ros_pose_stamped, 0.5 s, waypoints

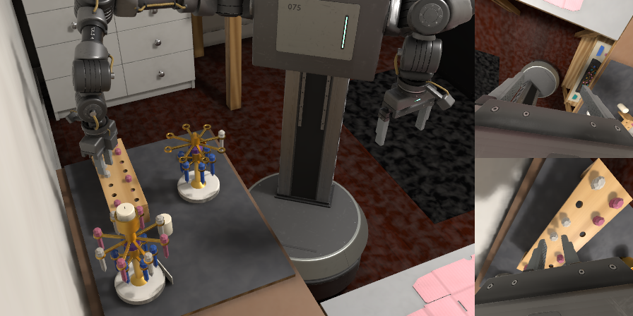R 518 -492 122, 0 0 -100, -100 5 0, 30. L 420 249 312, 0 0 -100, 67 -74 0, 110. Base. Camera 1465 125 1116, -72 -19 -67, -25 97 0
right_pose: {position: {x: 0.5184, y: -0.4917, z: 0.1216}, orientation: {x: -0.689, y: 0.724, z: 0.000, w: 0.001}}
right_gripper: {position: 0.0300}
left_pose: {position: {x: 0.4196, y: 0.2486, z: 0.3119}, orientation: {x: 0.933, y: 0.361, z: -0.001, w: 0.000}}
left_gripper: {position: 0.1100}
base: {forward: 0.0000, left: 0.0000, turn_left: 0.000}

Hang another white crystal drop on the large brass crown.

right_pose: {position: {x: 0.5185, y: -0.4915, z: 0.0969}, orientation: {x: -0.689, y: 0.724, z: 0.000, w: 0.001}}
left_pose: {position: {x: 0.4196, y: 0.2488, z: 0.3119}, orientation: {x: 0.933, y: 0.361, z: -0.001, w: 0.000}}
base: {forward: 0.0003, left: 0.0000, turn_left: 0.000}
